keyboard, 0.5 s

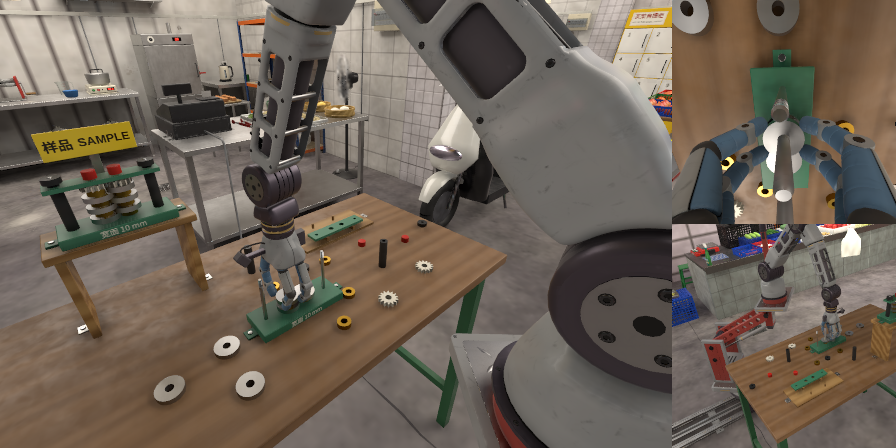R -111 459 530, 1 100 1, -64 0 77, 34, tips 19 -25 146, 18 25 146, -18 26 146, -18 -26 146. Base. Camera 516, -1 49 87, 100 2 0

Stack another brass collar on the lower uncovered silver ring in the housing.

> r35 z6 thumb 0 -2 1 index 0 3 1 middle 0 2 1 ring 0 -1 1
